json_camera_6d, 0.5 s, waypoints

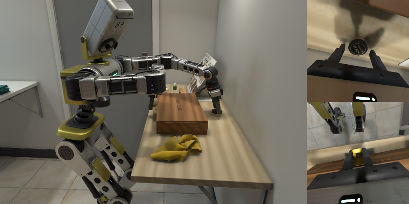R -14 25 1189, -17 93 34, 3 -34 94, 26. L 356 37 1211, 27 91 33, 3 -35 94, 74. Base. Camera 1311, -1 -94 -34
{"right": {"position": [-0.014, 0.025, 1.189], "rotation": [-0.986, -0.166, -0.029, 0.029, -0.342, 0.939], "gripper": 0.026}, "left": {"position": [0.356, 0.037, 1.211], "rotation": [-0.963, 0.244, 0.118, 0.027, -0.347, 0.938], "gripper": 0.074}, "base": [0.000, 0.000, 0.000]}

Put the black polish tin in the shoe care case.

{"right": {"position": [-0.012, 0.024, 1.190], "rotation": [-0.986, -0.161, -0.027, 0.030, -0.343, 0.939], "gripper": 0.024}, "left": {"position": [0.356, 0.045, 1.214], "rotation": [-0.962, 0.244, 0.118, 0.027, -0.346, 0.938], "gripper": 0.074}, "base": [0.000, 0.000, 0.000]}
